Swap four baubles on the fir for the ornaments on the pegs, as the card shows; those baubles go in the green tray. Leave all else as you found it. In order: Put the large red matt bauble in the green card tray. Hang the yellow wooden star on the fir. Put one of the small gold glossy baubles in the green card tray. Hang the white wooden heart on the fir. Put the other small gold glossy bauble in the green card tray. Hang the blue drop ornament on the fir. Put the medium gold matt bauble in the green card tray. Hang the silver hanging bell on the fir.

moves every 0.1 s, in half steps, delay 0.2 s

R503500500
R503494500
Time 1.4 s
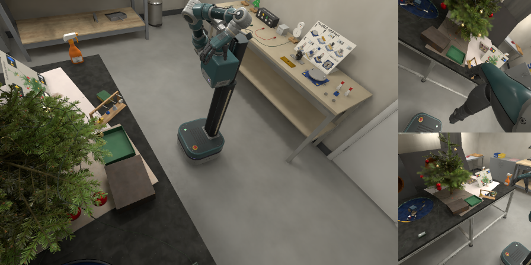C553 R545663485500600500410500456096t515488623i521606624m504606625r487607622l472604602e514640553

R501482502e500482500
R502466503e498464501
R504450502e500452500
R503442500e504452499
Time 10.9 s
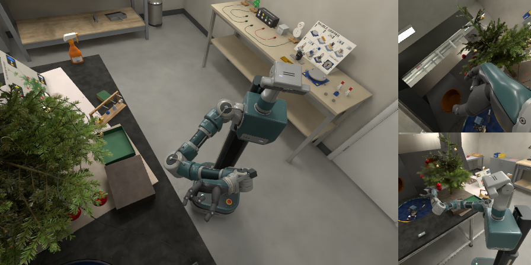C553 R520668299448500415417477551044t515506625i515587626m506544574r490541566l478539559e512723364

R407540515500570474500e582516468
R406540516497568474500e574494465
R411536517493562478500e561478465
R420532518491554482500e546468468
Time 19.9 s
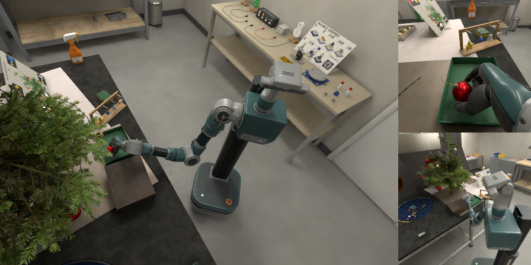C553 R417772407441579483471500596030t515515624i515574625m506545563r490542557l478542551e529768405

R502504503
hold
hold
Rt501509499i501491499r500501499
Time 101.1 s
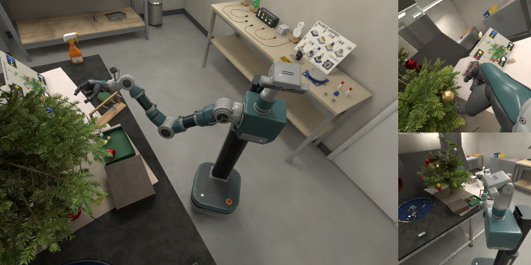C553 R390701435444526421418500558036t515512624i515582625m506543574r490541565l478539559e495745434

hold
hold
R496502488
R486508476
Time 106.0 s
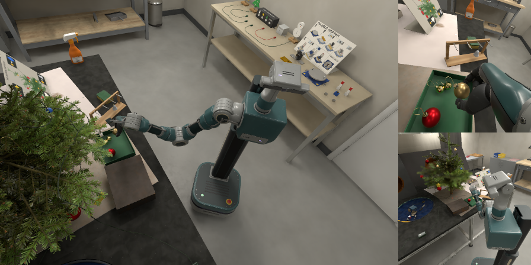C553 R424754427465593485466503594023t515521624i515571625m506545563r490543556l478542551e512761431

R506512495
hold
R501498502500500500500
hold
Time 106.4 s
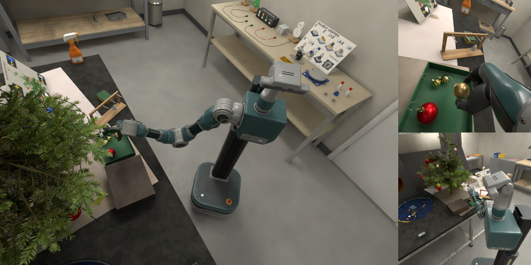C553 R426761425474596492471500596022t515521624i515571625m506544566r490542559l479541553e511761429

R500500500
R496510498
R490522497500500503500
R482538496498502504500
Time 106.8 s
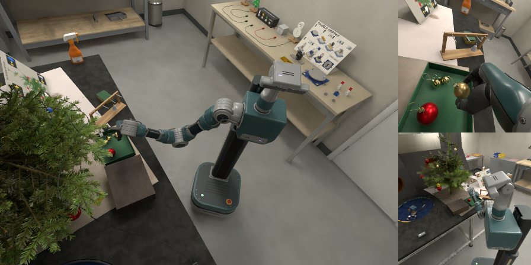C553 R425761425474596492471500596022t515521624i515571625m506544566r490542559l479541553e511761429

R476548496498502504500
R476552496498500504500
R482550496t500506499i501494499m500500501
R490540497500500503500t500508499i501493499m501500500r500500499
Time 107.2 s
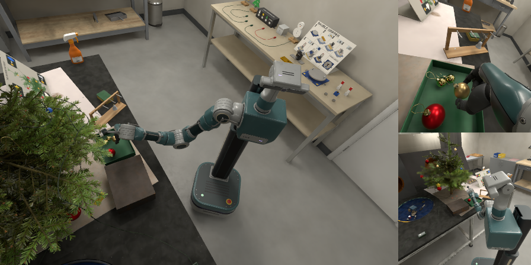C553 R421768424472596492472500596022t515521624i515571625m506544566r490542559l479541553e512762427

R497526500t500505500i500496500
R501512502r500501500
Ri500495499m499500501r500500501l500500501
hold
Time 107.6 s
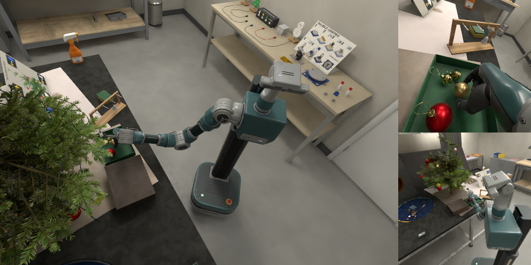C553 R418777423471595491472500596022t515521624i515572625m507544566r490542558l479541553e514763426

R503500500
hold
hold
Rt500503500i500498500
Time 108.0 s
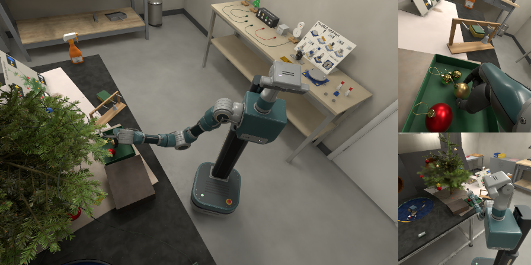C553 R418777423471595491472500596022t515521625i515571625m506544567r490542559l478541554e515763427

Rt500501500i500500501
Rt500499500i500501500
Rt500498500i500501500
Rt500497500i500502499
Rt500497500i500503500
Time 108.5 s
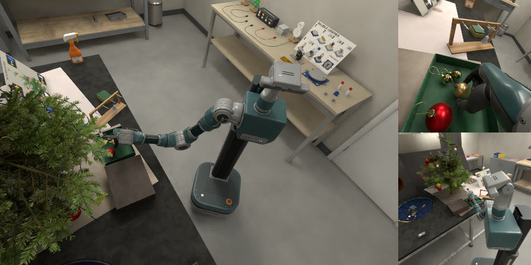C553 R418777423471595491472500596023t514520625i514573626m506544567r490542559l478541554e515763427

Rt500495500i500505500m500500503r500500502l500500502
Rm500499505r500500503
Rt501498500m500499505r500500503
Rm500500504l500500502
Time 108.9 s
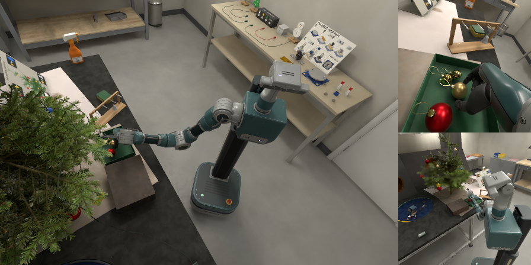C553 R418777423471595491472500596029t514516625i514576625m506544568r490542560l478540554e515763427

R504490502r500500502
R507474505r500500502l500500502
R512454509e489492509
R516436513500502503500r500499501e484490512
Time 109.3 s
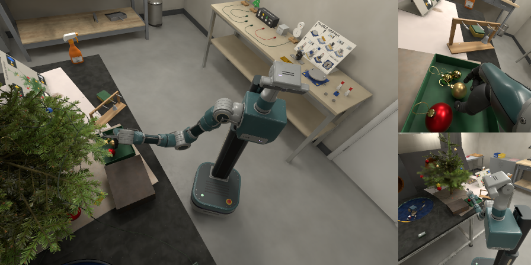C553 R419777423471595491472500596032t515514625i514579625m506544573r490542563l478540557e515763427

R519428528499506508500t500505500i501495500r500499502l501499502
R523434548501512517500
R522450564501516524500t500505500i500496500l501499501
R519472569502520529500t500505499i500496500r500500499l500500499
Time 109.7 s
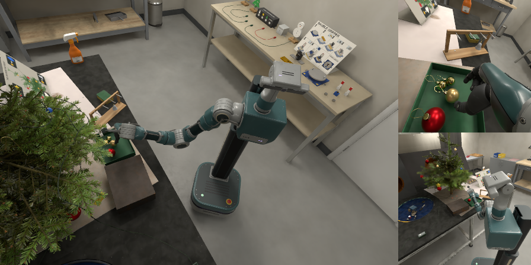C553 R421765426468594492473499596030t515515625i515578625m506544574r490541565l478540559e513762429

R515488570504522530500t500501500i500499500r500499500l500499500e538518529
R515496570504522530500e541518529
R513498571502522532500e541518523
R513498571502522532500e539518517
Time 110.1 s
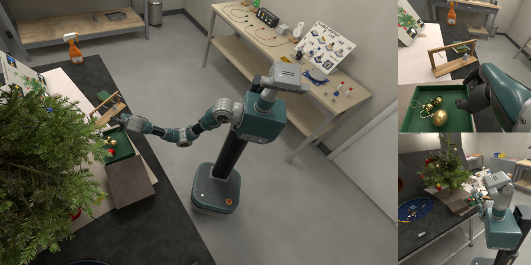C553 R424758440450587498487494599022t515521624i515573625m506544574r490540566l479539559e519766434

R513498568502522532500l500501500e538516516
R513498568502522532500e535514516
R512500567502522532500e534510514
R512498567505522532500e530508512
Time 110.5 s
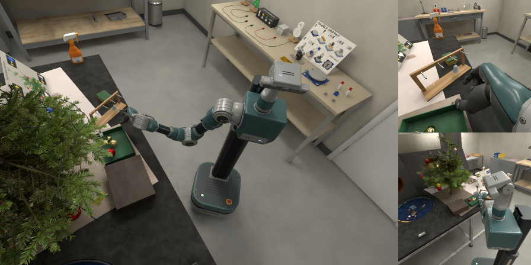C553 R426757455433574508504492600024t515520625i515573625m506544574r490540566l478539560e527769438

R508502562504522530500e523506507
R503508556502520529500e515506503
R495514545502520529500e507504499
R489520534502518529500
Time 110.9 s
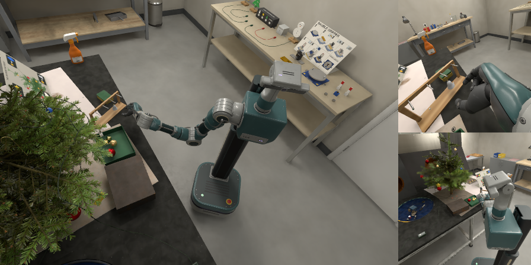C553 R427757467422559519518492598024t515520625i515573625m506544574r490540566l478539560e534771440

R481524525503518526500
R479526519502516522500
R479522512502514519500
R485518507501510514500
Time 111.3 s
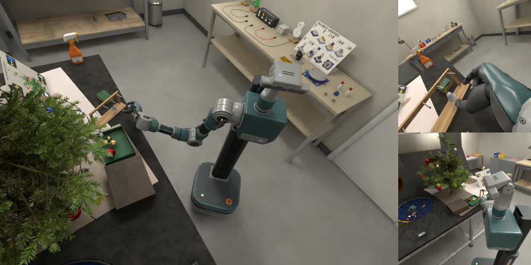C553 R424760477415541532534497594024t515520625i515573625m506544574r490540566l478539560e535772439

R492510503500506510500
R498504501
hold
hold
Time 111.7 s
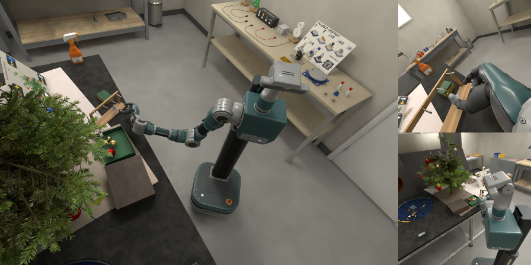C553 R420764480413531539541500591024t515520625i515573625m506544574r490540566l478539560e532771437

R488506504
R473514511
R460522517
R455524520
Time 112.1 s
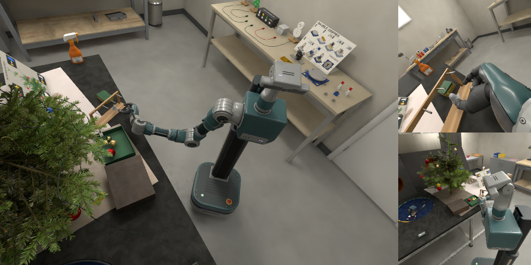C553 R419765480413531539541500591024t515520625i515573625m506544574r490540566l478539560e531771437

R460520517
R468514515t500504500i500498500
R476510511t500506500i500495500
R482506509t500506500
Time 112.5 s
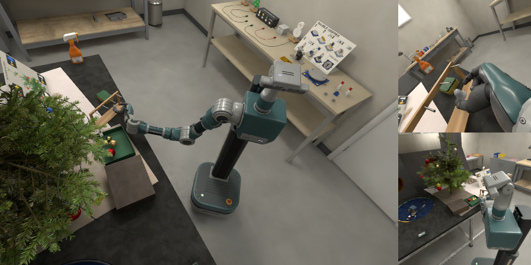C553 R410769484413531539541500591024t515520625i515573625m506544574r490540566l478539560e524767439

R491504505t500506500i500495500
Rt500506500i500495500
R502498499t500505500i500495500
Rt500505500i500495500
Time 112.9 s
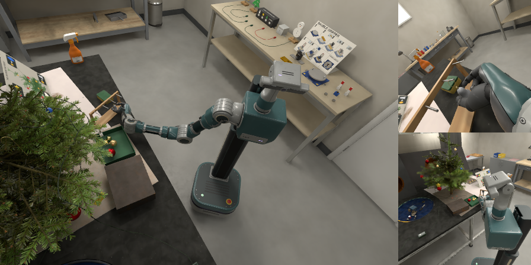C553 R406771486413531539541500591013t515528625i516568625m506544574r490540566l478539560e520765439

Rt500505500i500495500
Rt500506500i500495500
Rt500504499i500496499
Rt500508497i501492497m500500498r500501498l501500498
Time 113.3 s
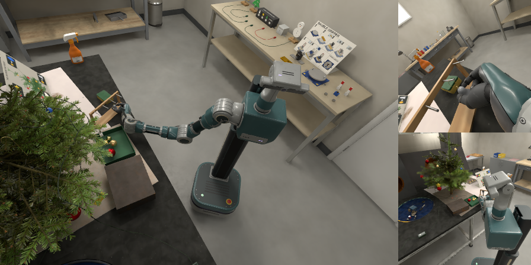C553 R406771486413531539541500591007t515532625i516563626m506544574r490540566l478539560e520765439

Rt500511496i501490496m500500497r500500497
Rm500500497r500500497l501500497
Rt501512496i502489497m500500497r500500497
Rm500500497r500500497l501500498
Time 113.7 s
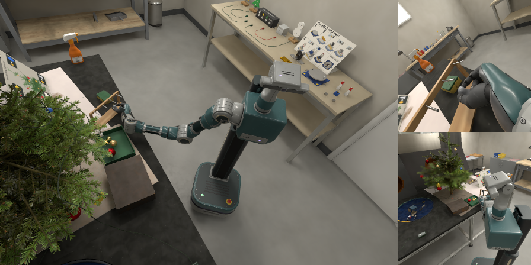C553 R406771486413531539541500591005t515533625i515562625m506544572r490540565l479539558e520765439

R503498500t501512496i502488497m500500497r500500497l500500498
R509490498m500500497r500500497l500500498
R513482494m500500497r500500497l500500498
R526484487m500500497r500501497l500501498e516508500
